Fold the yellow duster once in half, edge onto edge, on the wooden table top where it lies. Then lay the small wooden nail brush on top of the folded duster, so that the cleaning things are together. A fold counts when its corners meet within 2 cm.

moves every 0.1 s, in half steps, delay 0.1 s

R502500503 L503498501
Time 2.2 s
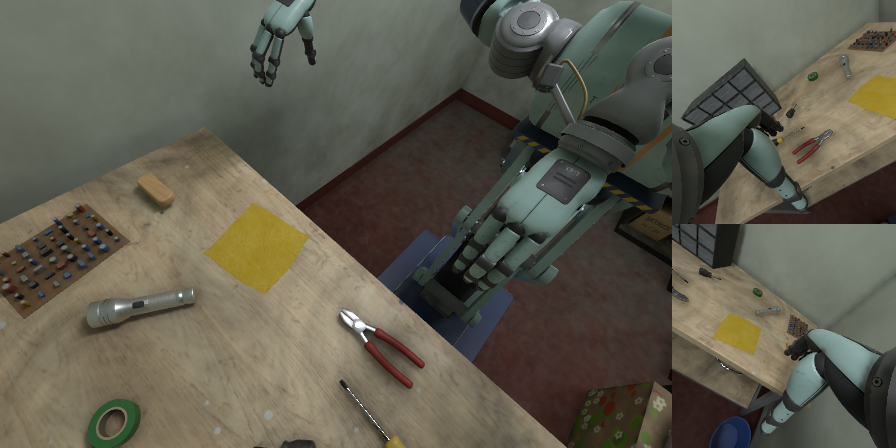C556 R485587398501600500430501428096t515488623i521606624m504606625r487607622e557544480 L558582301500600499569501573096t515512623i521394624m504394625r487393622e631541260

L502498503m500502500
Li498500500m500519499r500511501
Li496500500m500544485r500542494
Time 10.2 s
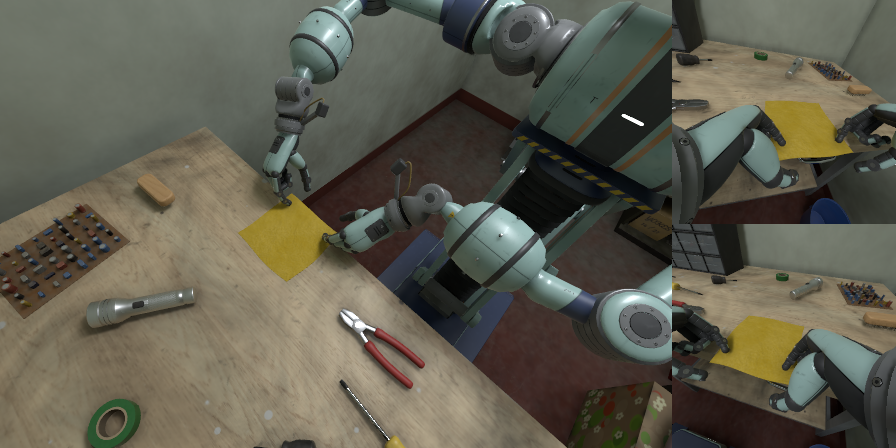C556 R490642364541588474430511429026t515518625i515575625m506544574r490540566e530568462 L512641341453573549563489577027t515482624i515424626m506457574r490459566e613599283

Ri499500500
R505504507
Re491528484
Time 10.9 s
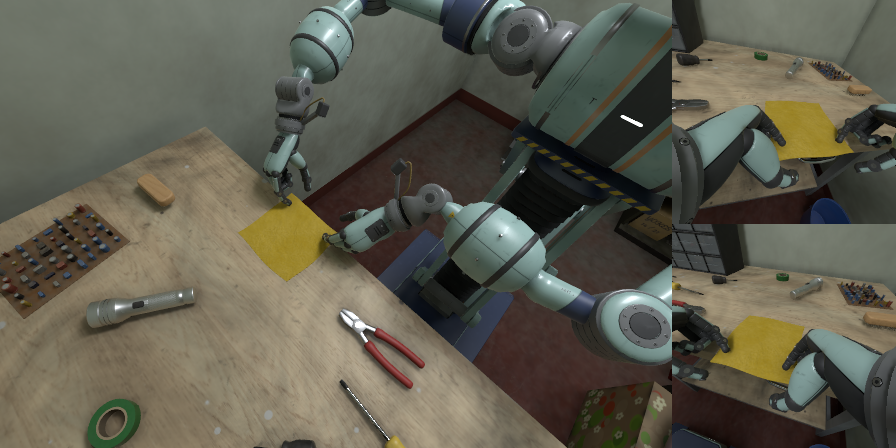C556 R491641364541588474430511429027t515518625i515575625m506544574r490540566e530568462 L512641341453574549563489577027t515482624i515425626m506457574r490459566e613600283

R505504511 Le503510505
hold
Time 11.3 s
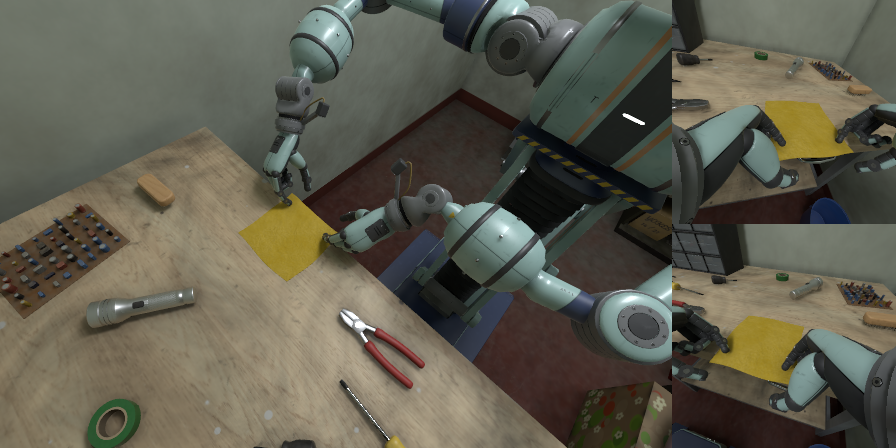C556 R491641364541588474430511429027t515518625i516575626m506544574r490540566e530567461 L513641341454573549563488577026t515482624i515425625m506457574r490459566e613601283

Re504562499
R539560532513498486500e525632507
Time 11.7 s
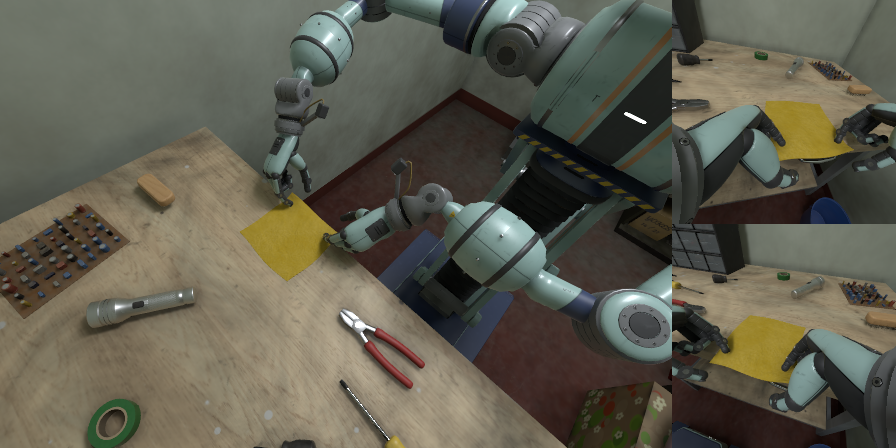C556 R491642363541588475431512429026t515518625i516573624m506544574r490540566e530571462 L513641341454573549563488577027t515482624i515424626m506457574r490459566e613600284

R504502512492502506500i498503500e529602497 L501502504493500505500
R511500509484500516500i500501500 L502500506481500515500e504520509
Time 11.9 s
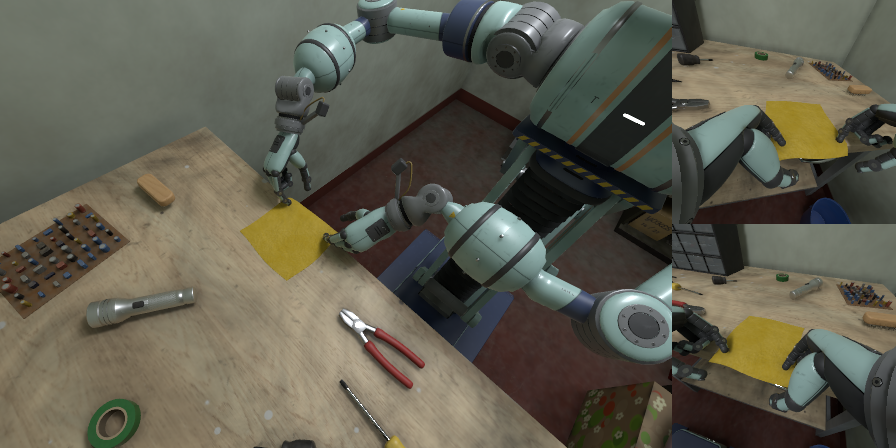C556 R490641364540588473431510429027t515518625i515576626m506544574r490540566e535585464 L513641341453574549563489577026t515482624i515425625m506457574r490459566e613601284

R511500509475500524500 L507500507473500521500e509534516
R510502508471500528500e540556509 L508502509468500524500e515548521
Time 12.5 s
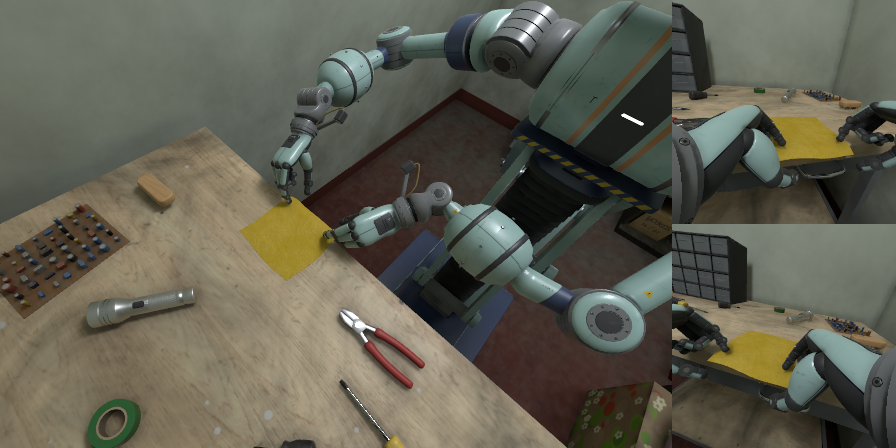C556 R491643365518586452432476431027t515518625i515576625m506544574r490540566e552605470 L513642341437572529562524575027t515482624i515424626m506457574r490459566e617613289

R503512501471500528500 L501510502468500527500e529550531
R502512499472500529500 L499510498469500529500e524540527
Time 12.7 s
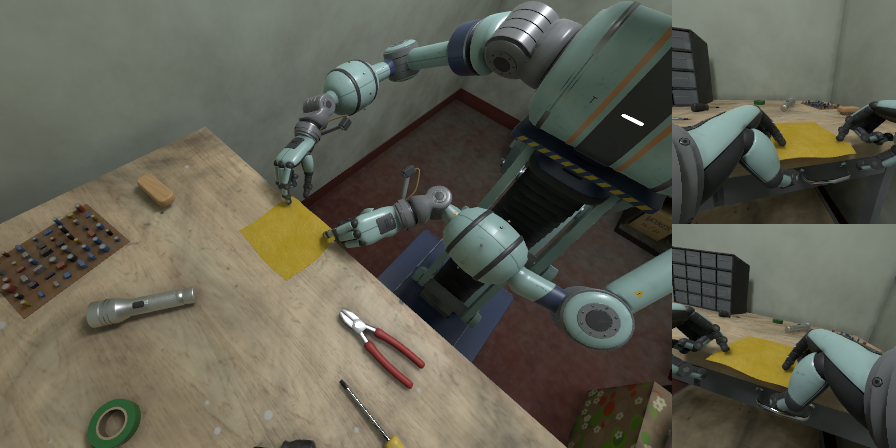C556 R491644365508580441436459435027t515518625i515576625m506544574r490540566e559613469 L513644341429568519558541570027t515482624i515424626m506457574r490459566e620618292

R497512495472500529500 L495510493471500528500e518534526
R493512493471498528500 L492510491469500526500e514526524
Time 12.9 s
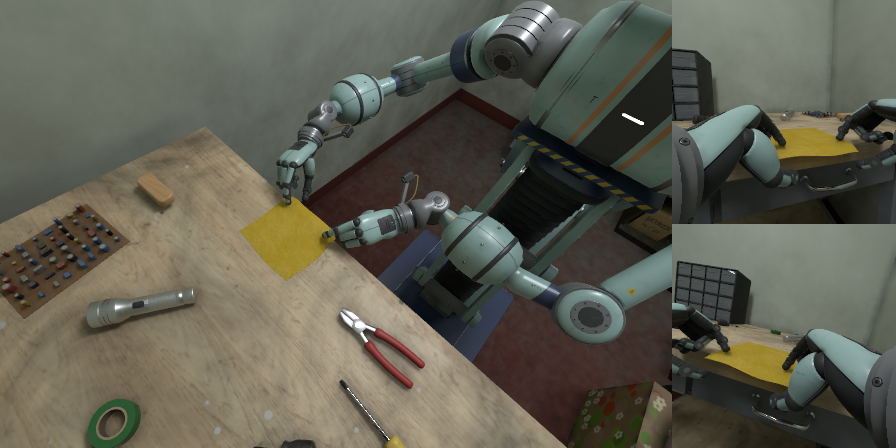C556 R490645364500574433441446440027t515518625i515576625m506544574r490540566e566622465 L512645340423562511553555565027t515482624i515424626m506457574r490459566e623623296

R490510490477498523500t500502500i500498500 L492510488475500520500t500498500i500502500e508518519
R489504488487500514500t500507499i500493499m500500499r500500499 L493504486486500512500t500493499i500507499m500500499r500500499
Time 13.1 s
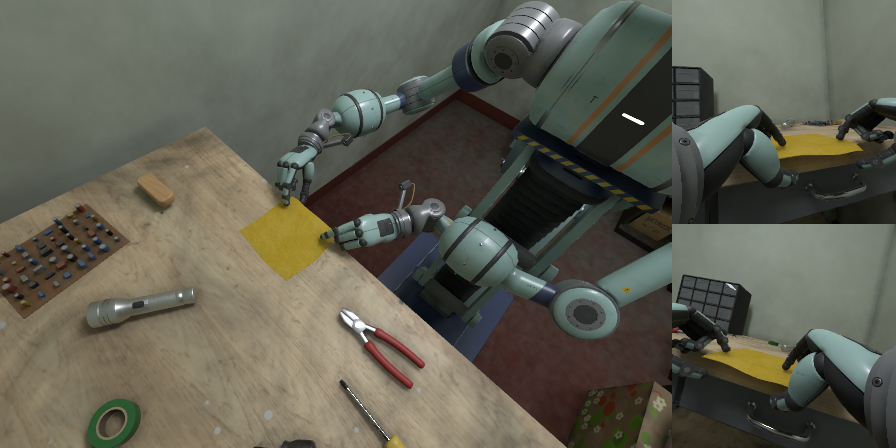C556 R489646363493566425447434446027t515518625i515576625m506544574r490540566e572631457 L511646339418556505548566558027t515482624i515424626m506457574r490459566e625626298

R492498491t500503500i500497500m499500500r501500500 L495498486495500506500t500497500i500503500m500499500r500501500
R498496497498500501500t500502500i500498500m499500500 L499494491t500498500i500502500m500499500
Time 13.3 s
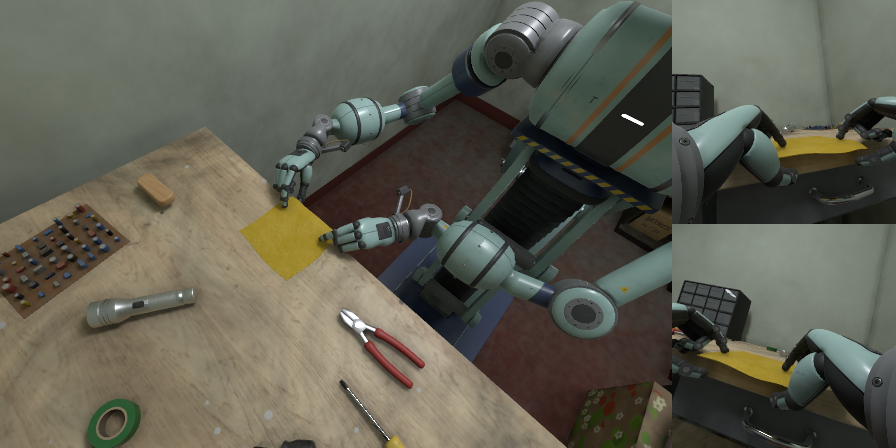C556 R487646361491564423449431448024t515520625i515574625m506543574r490540566e574636452 L510646338416554503547569556024t515480624i515426625m506457574r490459566e625627299

R502494503t500505499i501495499m500500499r500500499 L502494499t500495499i500505499m500500499r500500499
R503494505t500502500i500497500m501500500r499500500 L504492502t501489498i501511498m500500497r500500497
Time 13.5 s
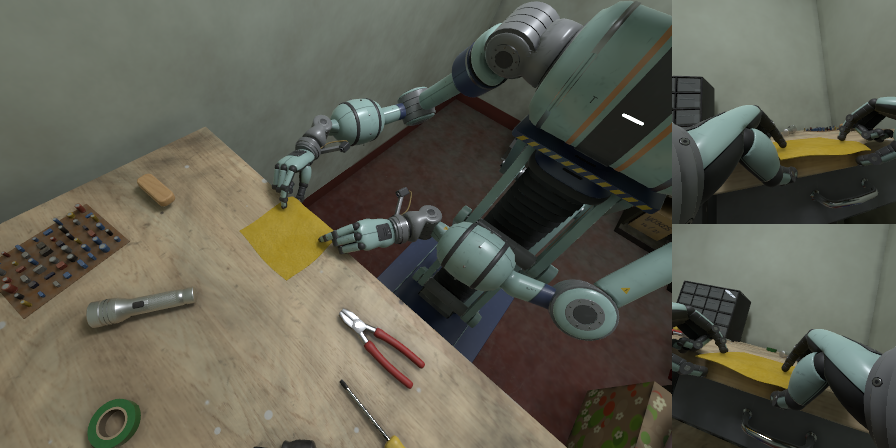C556 R487646361491563423450430449021t515522624i515572625m506543574r491540566e573636451 L510646337415553503546570555021t515478624i515428625m506456574r490460566e625627299

R503494505t500504500i500496500 L503492505
R506494505t500503501m500500501r500500501 L505492507t501490498i501510498m500500497r500500497
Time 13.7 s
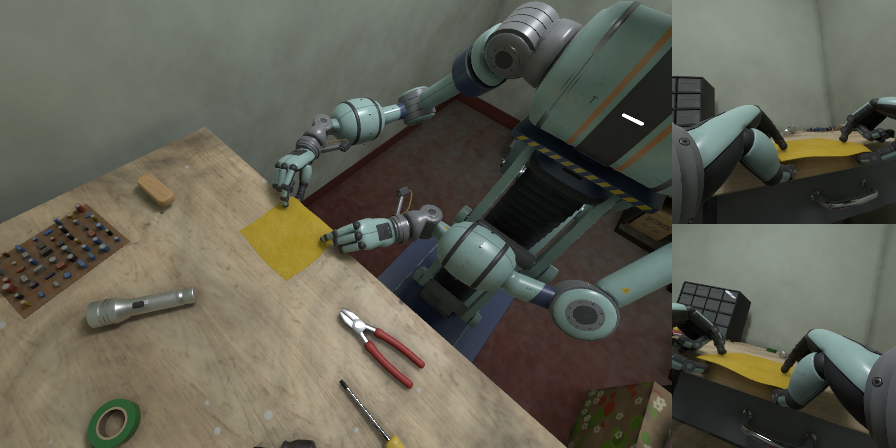C556 R487646361491563423450430449017t515525624i516569625m506543573r490540565e574636451 L510645337415553503546570555014t515474623i516433624m506456573r490460565e626627299

R506492505i500496500 L505492507t499506502i499495502m500500503r500500503
R506492505t500504500i500496500 L506492505t499504502i499497502
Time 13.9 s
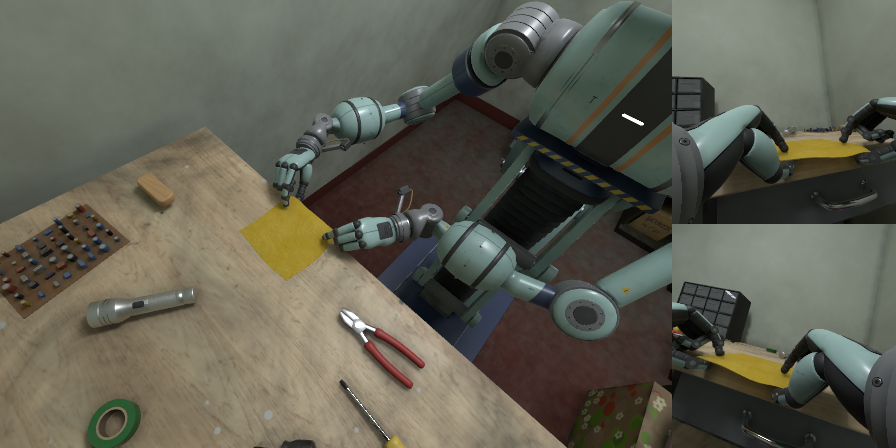C556 R488645361491563423450430449014t515526625i515568625m507543574r490540566e574636452 L510644337415553503546570555004t516466622i517440623m506456570r490460562e626627299

R503492505t500505500i500496500 L505492504t499503502i499498502
R503494505t500505499i500496500 L505492504t500497500i500504500
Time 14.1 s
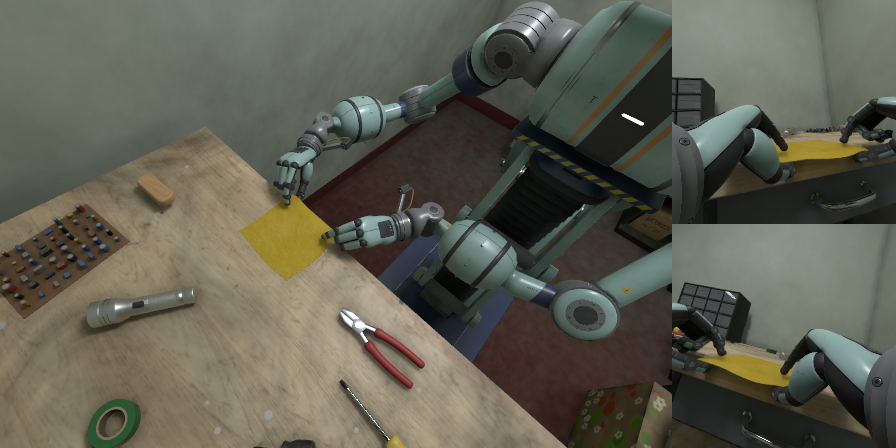C556 R488644362491563423450430449011t515528625i516566625m506543574r490540566e574635452 L510644337416553503546570555012t515472624i516435625m506456574r490460566e626627298

R503492505t500505500i500496500 L503490505t500495500i500505500
R505492504t500505500i500496500 L503490505t500495500i500505500
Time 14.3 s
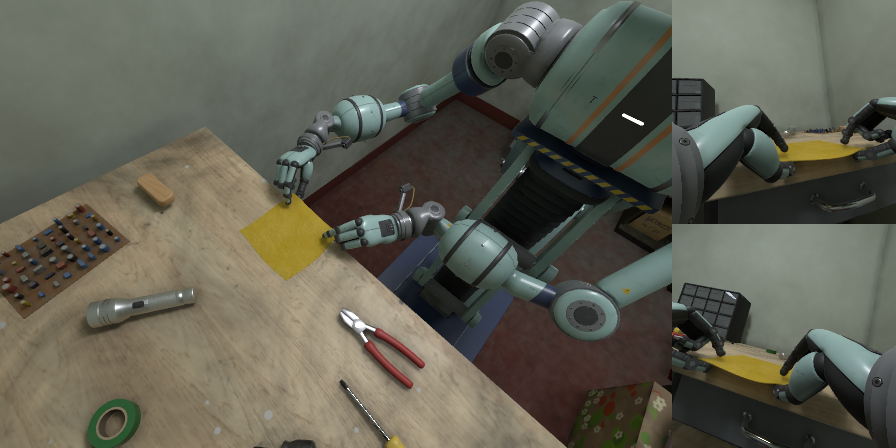C556 R488644362491563423450430449007t515531624i516563625m506543574r490540566e574635453 L511643338416553503546570555008t515470624i516438625m506456574r490460566e626627298

R505490504i500496500 L503490505i500505500
R505492504t499504500i500496500 L503492505t500497500i501505500
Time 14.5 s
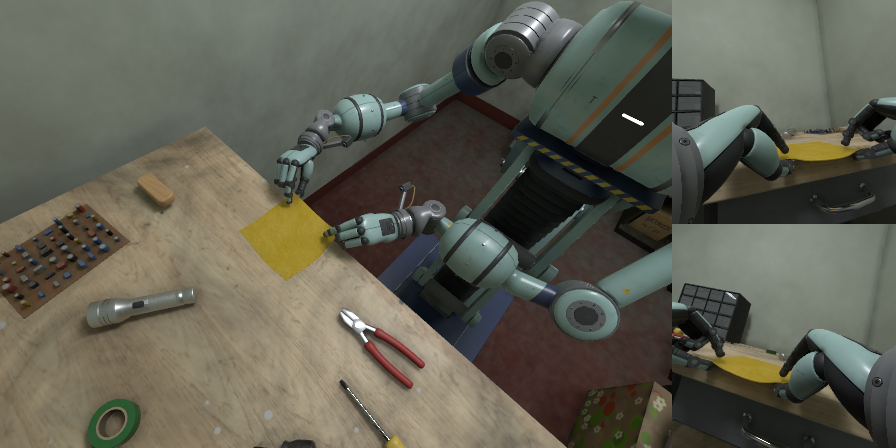C556 R488643362491563423450430449004t515533624i516562625m506543574r490540566e574635453 L511642338415553503546570555005t515468624i516440626m506456574r490460566e626627298

R502492503502500499500t499505500i500495500 L502492503502500499500t500497500i501505500
R501490502505500497500t500505500i501495500 L501490502505500497500t500496500i501505500
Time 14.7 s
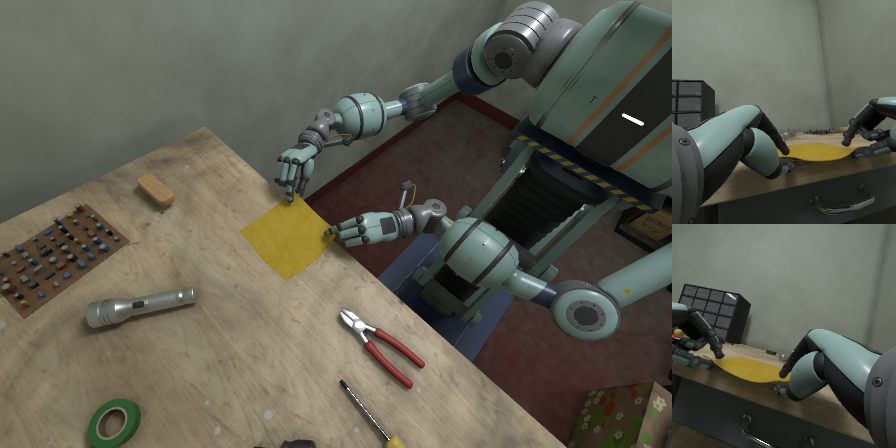C556 R489642362491563423450430449000t515536625i516559625m506543574r490540566e574635454 L511642338416553503546570555001t515465624i516443626m506456574r490460566e626627298

R500488500510500490500t500505500i500495500 L500488500510500490500i500505500
R497486499518500480500t500505500i500495500 L499486496520500484500t499496500i500505499
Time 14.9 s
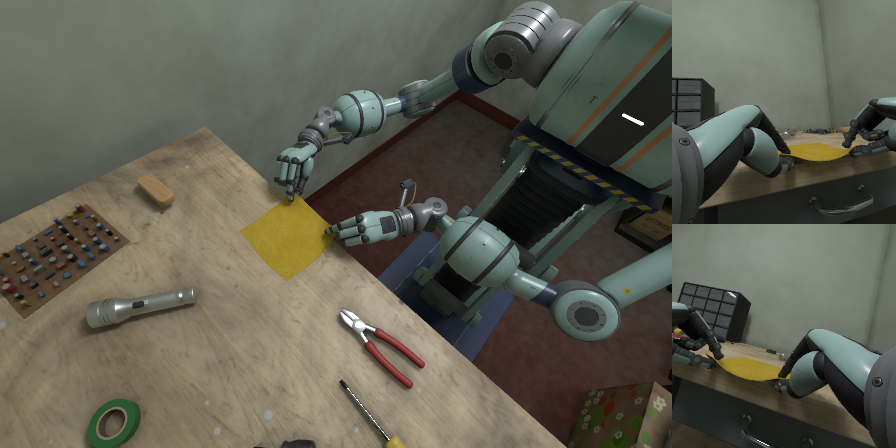C556 R488641362492565425448433447000t515539625i516556626m506543574r490540566e573633455 L511641338417555504547567557000t516463624i517446626m506456574r490460566e626627298

R497488499518500480500t500506500i501495500 L498486497522500482500t500496500i501506499
R500492500512500489500t500507499i501493498 Lt500495500
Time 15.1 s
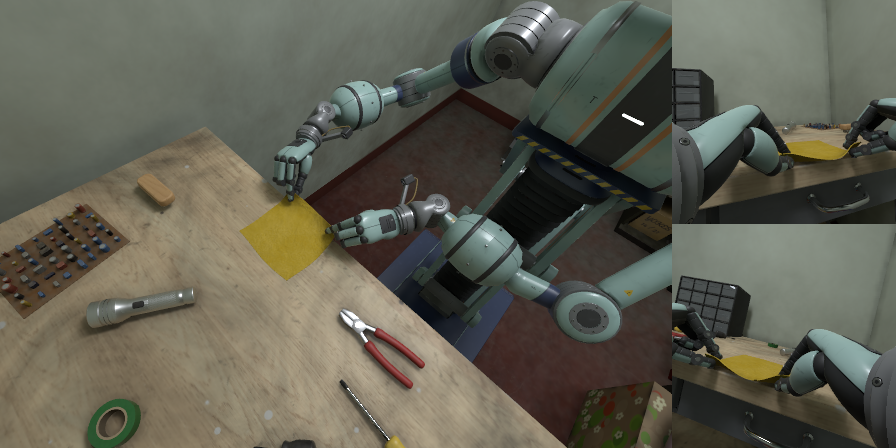C556 R488640362497571430444441442000t515540625i516555626m506543574r490540566e568628460 L511640338420560509551559562000t515462625i516448626m506456574r490460566e625627298

Ri501495499 Lt500494500
R504498502500500500500t501510497i502490497m500500499r500500499 Lt500496499i500503499
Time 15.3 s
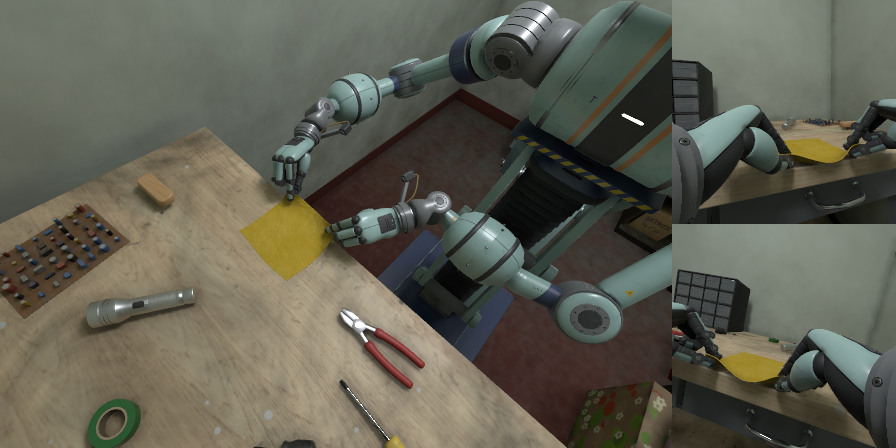C556 R488640362499573432442444441000t515540626i516554626m506543574r490540566e564622463 L510639338422562511553556564000t515462625i517449626m506456574r490460566e625626297

R502500503t501516494i502485495m500500497r500500497 Lt500490497i501508497m500500499r500500499
Rt502519493i503481493 Lt501484494i502514494m500500497r500500497
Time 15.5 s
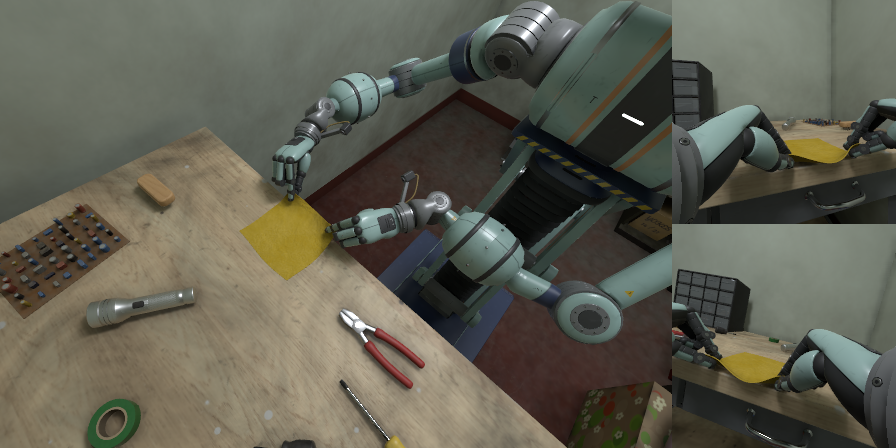C556 R488640362499573432442444441000t515540626i517554626m506543574r490540566e564622464 L510639338422562511553556564000t515462626i517449625m506456574r490460566e625626297

Rm500500497r500500497 Lt502480493i503517493
Rm500500497r500500497 Lm500500497r500500497
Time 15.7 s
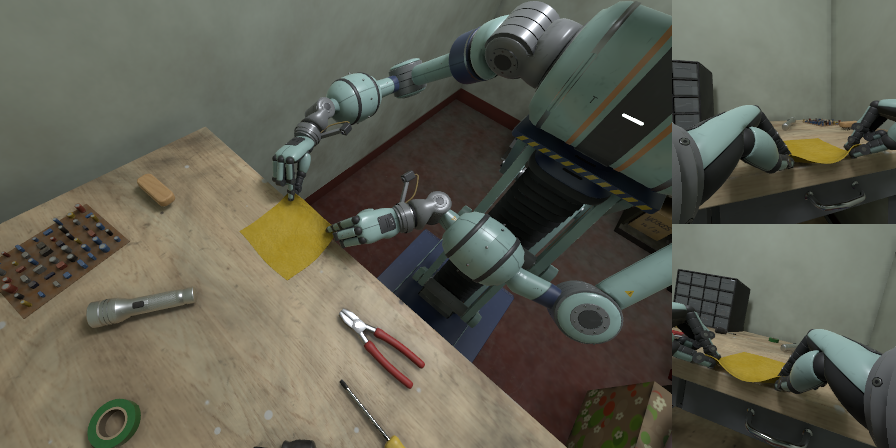C556 R488640362499573432442444441000t515540626i517553626m506543571r490540563e565622464 L510639338422562511553556564000t515462625i517451625m506456572r490460564e625626297

Rm500500497 Lm500500497r500500497
Rm500500497r500500497 Lm500500497r500500497
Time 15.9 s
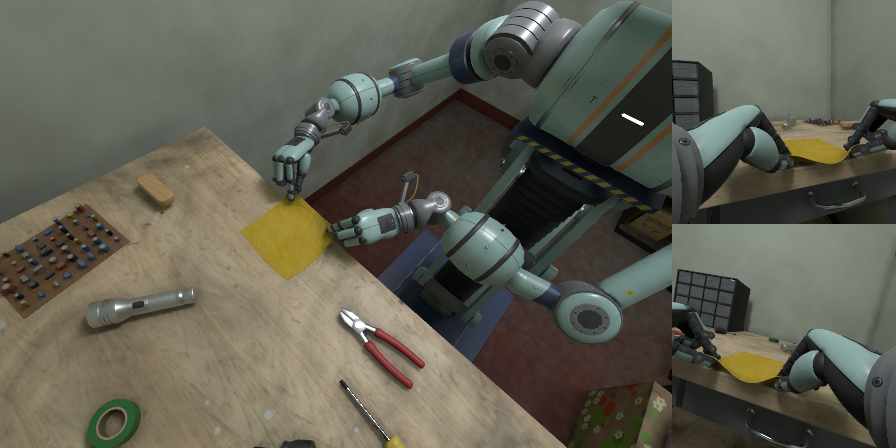C556 R488640362499573432442444441000t516540626i518553626m506543570r490540562e565622463 L510639338422562510553556564000t515462625i517452625m506456571r490460563e625626297

R501496502502500499500m500500497r500501497 L503498501502500499500m500500497r500500497e493490493
R497488495510500490500m500500497 L497490495512500489500m500500497r500500497e488482489
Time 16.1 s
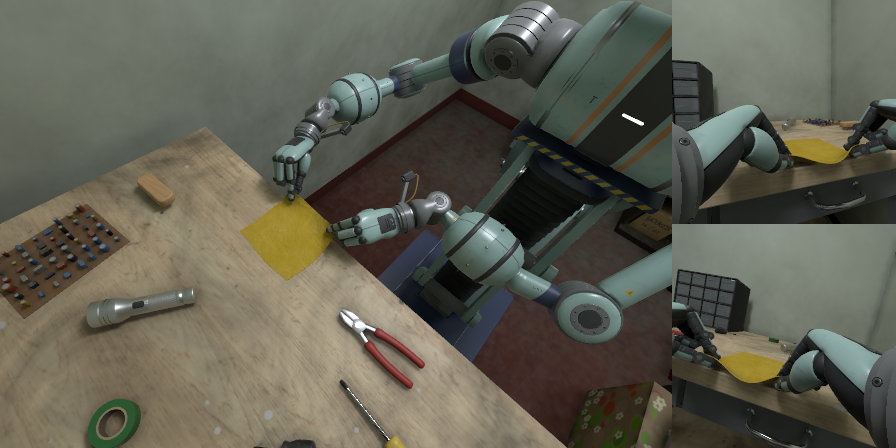C556 R488640362499573432442444441000t516540626i518553626m506543568r490540560e565622463 L510639338422562511553556564000t515462625i517452625m506456569r490460561e625626297

R490480490520500479500m500500497r500501497e408414515 L490482490524500481500m500500497e478468479
R484474484526500475500m500500497 L484474484530500477500m500500497r500499497e470452470
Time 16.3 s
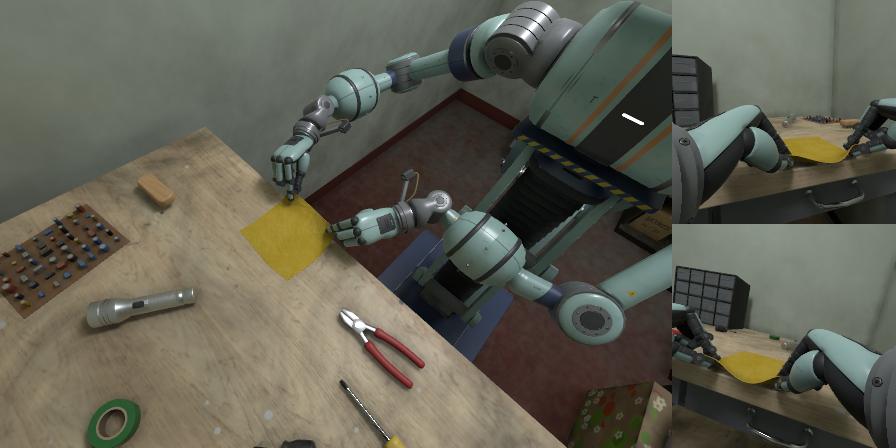C556 R488639361503576435440450438000t516540626i518553626m506543566r490541558e562619465 L510638337425564514555550567000t515462625i517452625m506456567r490460559e624625296

R482474481528500473500m500501498r500501498 L481474479529500475500m500500497e466442465
R481472479527500472500m500501498 L479474476527500476500e466436465
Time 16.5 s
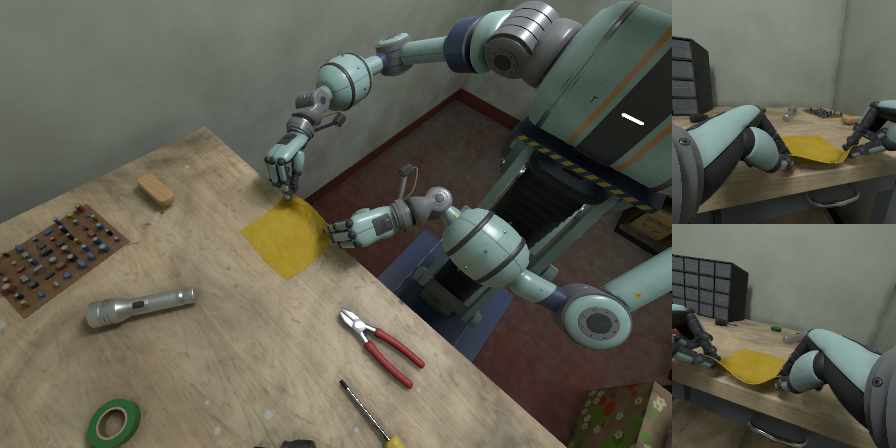C556 R486637359510582443436462434000t516540626i518553626m506544564r490541557e552608467 L508636336430569521559537572000t515462625i517452625m506456565r490459558e622621294

R479476480525500473500r500501499e410432455 L477478474527500476500m500499498r500499499e470438470
R479480483523500477500m500501499r500501499e427462444 L477482474524500479500e473442475
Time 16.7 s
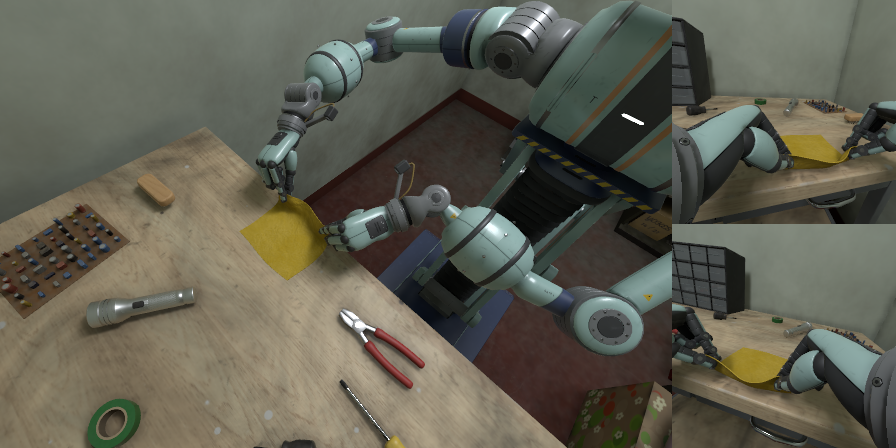C556 R484635357519585451433475430000t516541626i518553626m506544563r490542556e543599466 L506634333436572528561525575000t515462625i517452625m506456564r490459557e618615290

R477486484521500481500e441492436 L479486476522500480500r500498499e475448481
R479490480519500482500e450522425 L480492478519500482500e478452486
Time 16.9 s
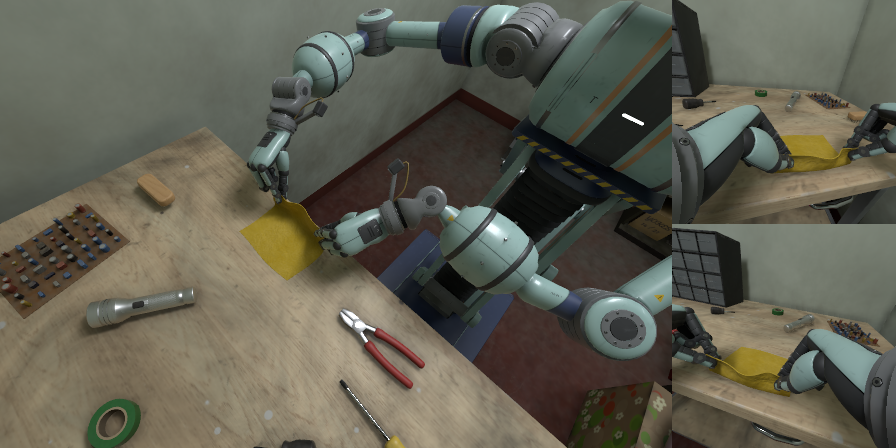C556 R481633355526587459431487429000t516541626i518553626m506545563r490543556e536593462 L503632330442573535563514577000t515462625i517452625m506455563r490458556e616609287

R476494473521500481500e454550405 L476496475519500485500e479452490
R474496467523500477500e455562383 L472498471517500486500e478450493
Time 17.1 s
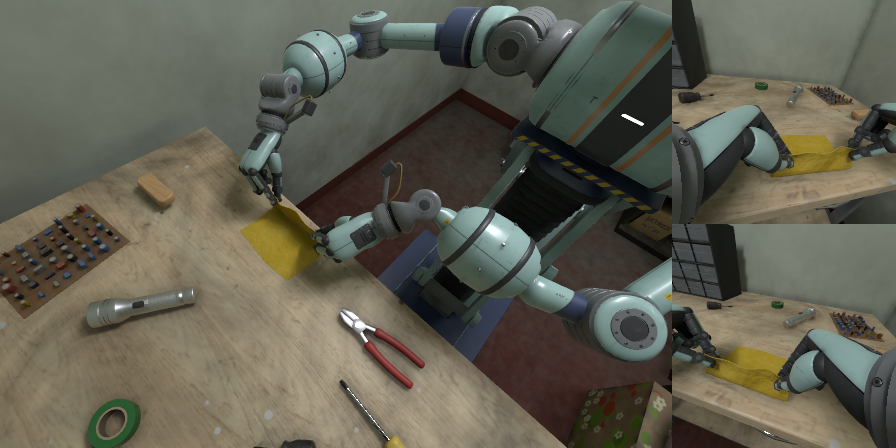C556 R479633352532588465430497428000t516541626i518553626m506545562r490543555e531592457 L501632328446574540563504577000t515462625i517452625m506455563r490457556e614604286

R472502463523500477500e455552371 L471504469515500487500e477452499
R471506462524498479500 L472508466514500488500e476456504
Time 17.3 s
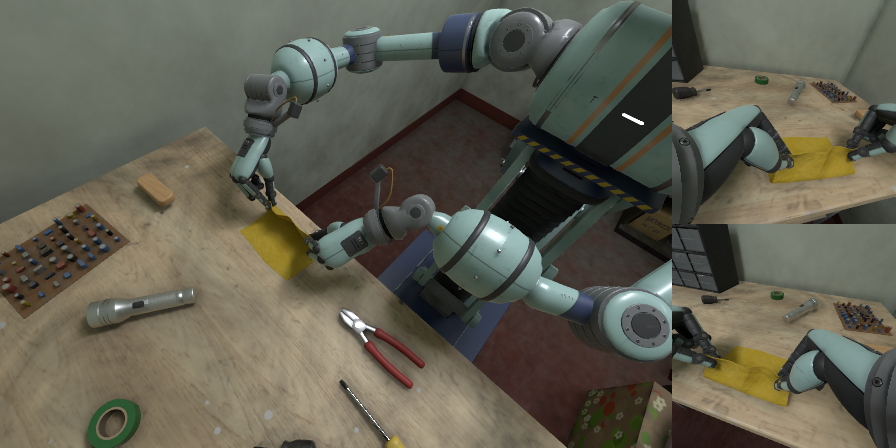C556 R476633349540588473431509429000t516540626i518553626m506545562r490543555e527597448 L498632325450574544563496578000t515462625i517452625m506455563r490457556e612599285

R472512466524498479500 L473514468514498488500e479464512
R474514469522500480500 L475518471512498489500e476472521
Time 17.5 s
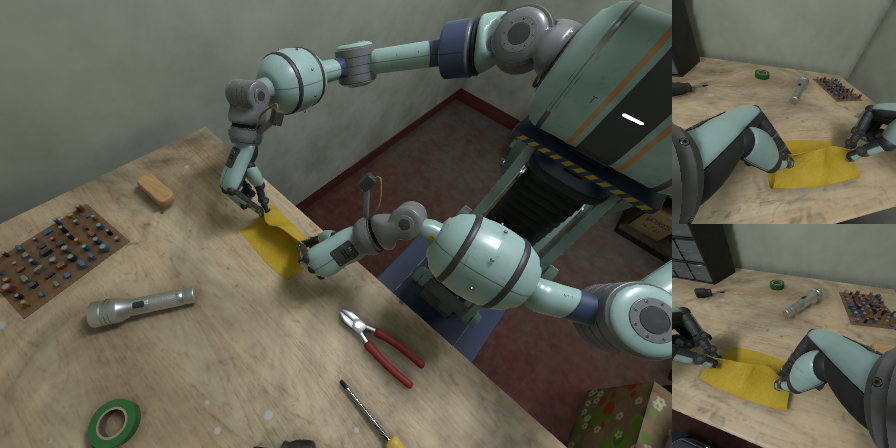C556 R473634346545587479432518429000t516540626i518553626m506545562r490543555e523600437 L495633322452574547563491577000t515462625i517452625m506455563r490457556e610594284

R479516473517500483500 L480518478510500493500
R482518478515500487500 L484518480508500494500
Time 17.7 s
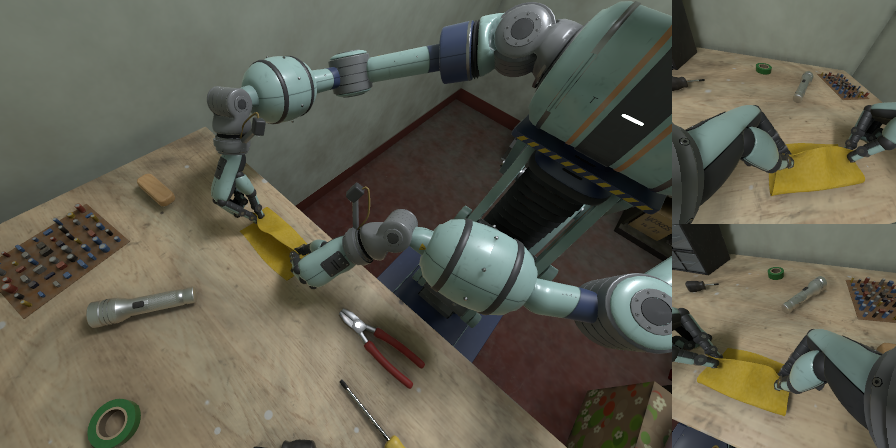C556 R470636343552584486434529431000t516540626i518553626m506545562r490543555e520600426 L492635319455573551562485577000t515462625i517452625m506455563r490457556e608591285

R486518483512500489500 L490518485505500494500
R491514487509500492500 L495514489504500495500
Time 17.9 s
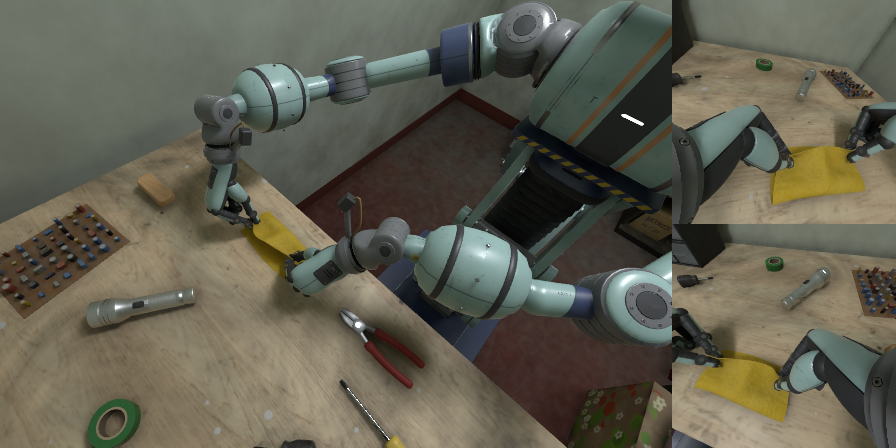C556 R468638341557582491436537433000t516540626i518553626m506545562r490543555e518599418 L490637317456573553562481577000t515462625i517452625m506455563r490457556e607591287

R497508495505500497500 L501510494
hold
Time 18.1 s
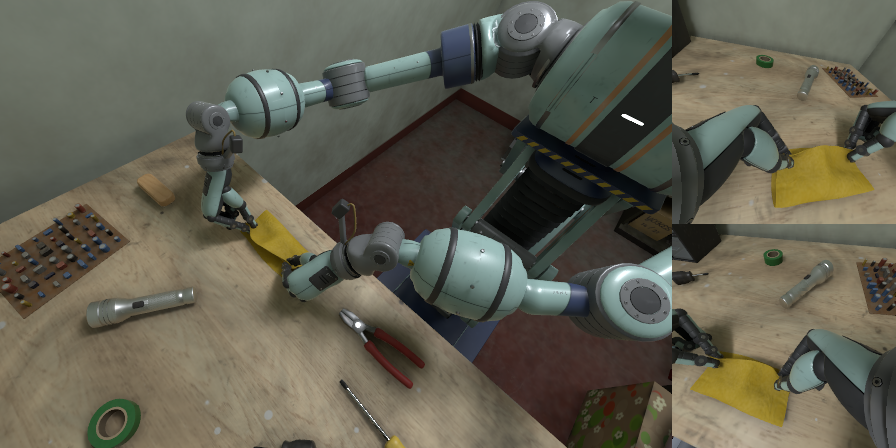C556 R467640339560580494438542434000t516540626i518553626m506545562r490543555e517599413 L489639315458573554561478576000t515462625i517452625m506455563r490457556e606591289

hold
R505498504 L506496505500500500500
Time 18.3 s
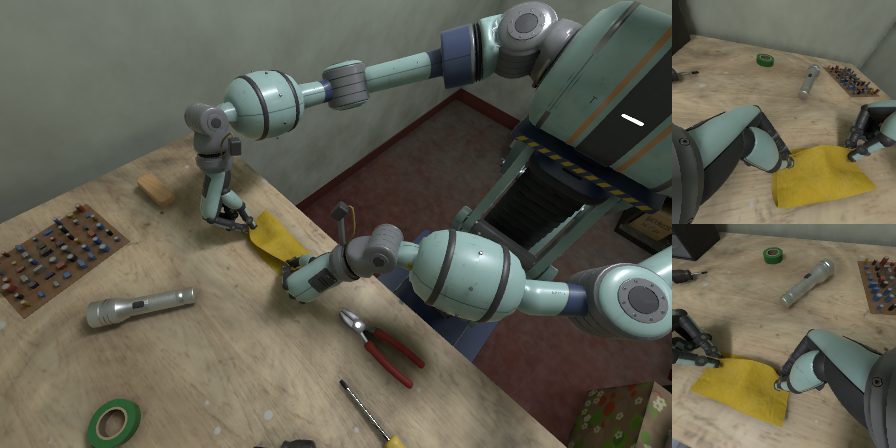C556 R467640339560580495438542434000t516540626i518553626m506545562r490543555e517598412 L489639315458573554561478576000t515462625i517452625m506455563r490457556e606591289

hold
hold
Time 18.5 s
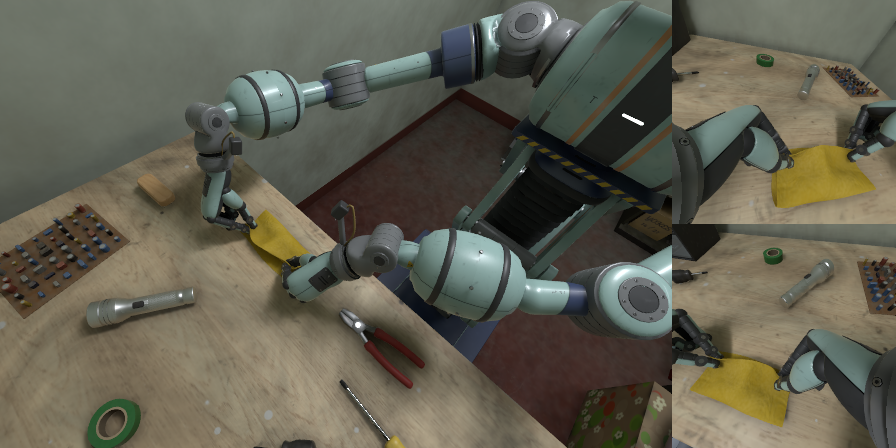C556 R467640339560580495438542434000t516540626i518553626m506545562r490543555e517598412 L489639315458573554561478576000t515462625i517452625m506455563r490457556e606591289

Rt501518493
Rt500514495i501486495m500500502r500500502 Lt501484494i502511495m500500501r500501501
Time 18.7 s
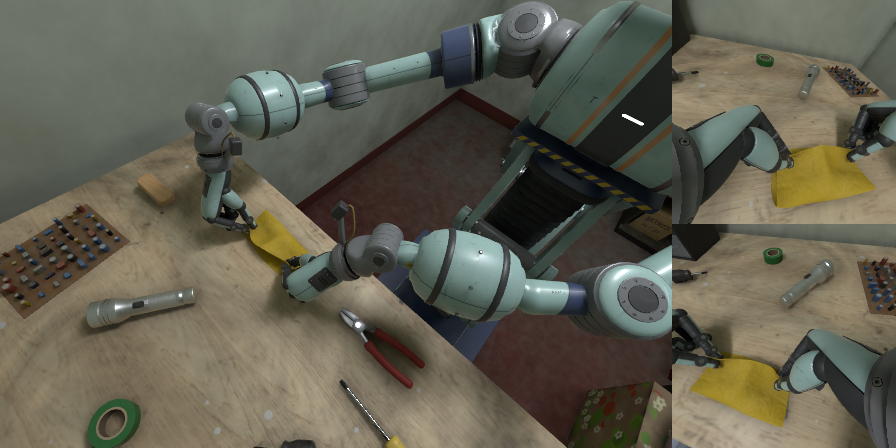C556 R467640339560580495437542434000t516540626i518553626m506545562r490543555e517598412 L489639315458573554561478576000t515462625i517452625m506455563r490457556e606591289

Rt500504497i500497498m500499506r500499505 Lt500495497i499498500m500501505r500501505
Rt499494499i498507500m500498510r500499507 Lt500505499i498486502m500502508r500504507
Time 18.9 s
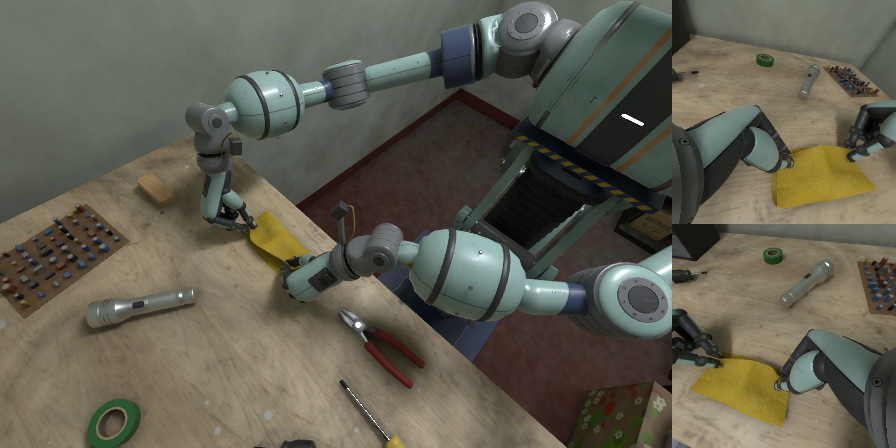C556 R467640339560580494437542434000t515540626i517553626m506545563r490543556e517598412 L489639315458573554561478576000t515461625i517450625m506455563r490457556e606591289

Rt500492499i498513501m500500507r500500507 Lt500508499i499488500m500500506r500503507
Rt500493499i498516500m500500506r500499505 Lt500509500i499489499m500500504r500501506
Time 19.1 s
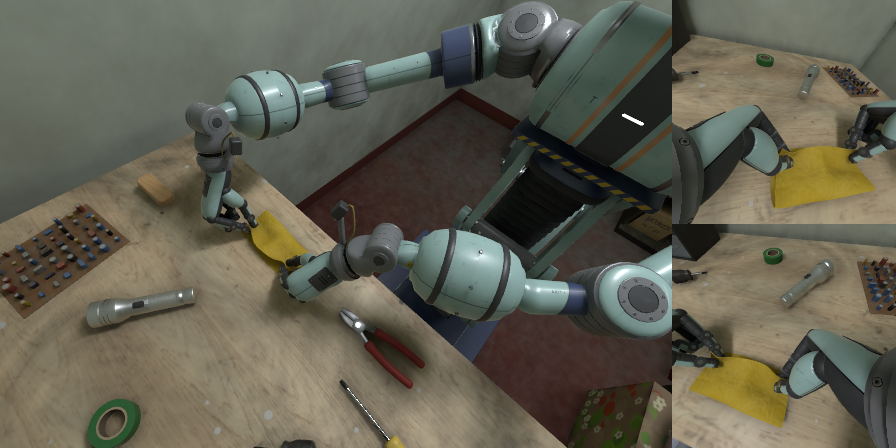C556 R467640339560580494437542434000t515537625i517553626m506543570r490542561e517598412 L489639315458573554561478576000t515463624i516444626m506457569r490460561e606591289

Ri498512500r500498504 Lt500505500i500495499m500500502
Rt500498500i500505499 Lt500501500i499498500m500500502
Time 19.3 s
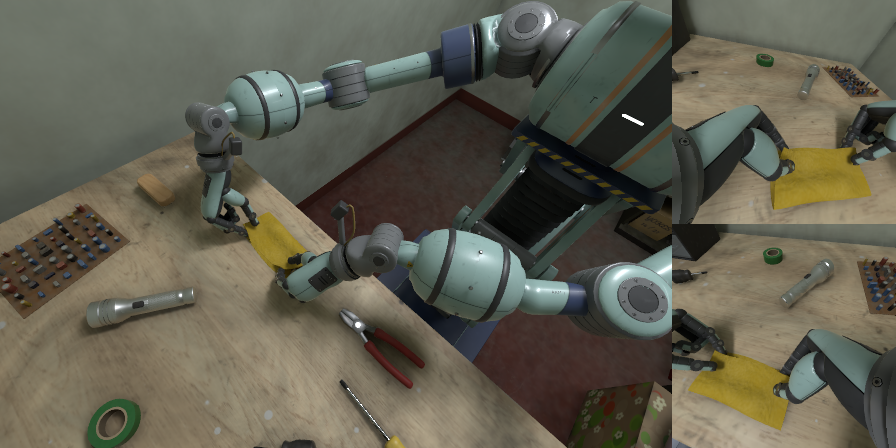C556 R467640339560580494437542434004t515533624i515561628m506544572r490542564e517598412 L489639315458573554561478576005t515467624i516439625m506456570r490460564e606591289

Ri500498499 Lm500500502
Rt500501500 Lm500500502
Lt500502500i500499500m500500502
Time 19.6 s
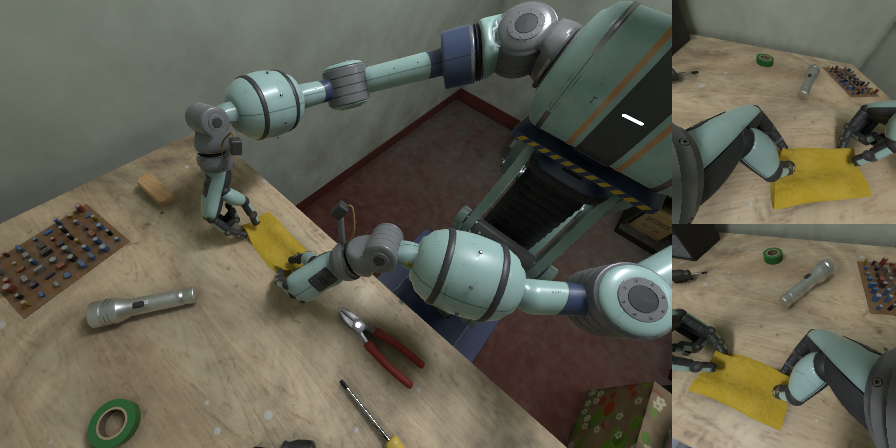C556 R467640339560580494437542434009t515531624i515565626m506544574r490540566e517598412 L489639315458573554561478576008t515469624i515437625m506456572r490460566e606591289

R500498500t500498500i500502499 L502498499i500498500
R497498495t500499500i500500499 L499498496i500499500
